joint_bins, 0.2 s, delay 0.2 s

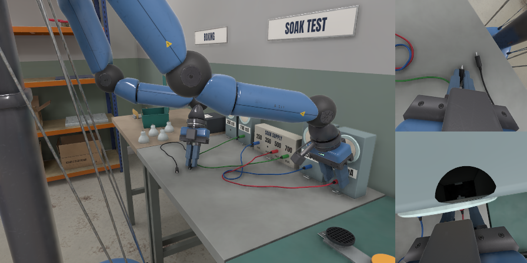R joints 20 26 54 10 -55 -22, 643 -386 47, 44 -1 -90, -2 -100 1, 35. L joints -27 10 71 24 -90 -111, 375 -33 17, -31 -30 -90, -69 72 0, 12. Torso joints 770. Base. Camera 11 -802 392, 43 85 -29, 89 -46 -2

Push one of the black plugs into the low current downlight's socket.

128 122 146 127 116 132 95 128 125 138 129 123 134 0 128 128 128 128
